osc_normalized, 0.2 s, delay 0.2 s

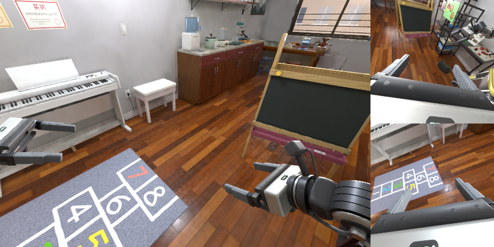R 408 -59 222, 51 64 -57, 78 -62 0, 110. L 318 401 312, 53 -78 -34, -82 -57 4, 110. Base. Head 16 35. Camera 124 24 570, 79 23 -57, 28 -96 0

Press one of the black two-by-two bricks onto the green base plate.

[0.000, -0.003, 0.002, 0.000, 0.000, 0.000, -1.00, 0.000, 0.000, 0.000, 0.000, 0.000, 0.000, -1.00, 0.250, -0.013, -0.175, 0.000, 0.000]
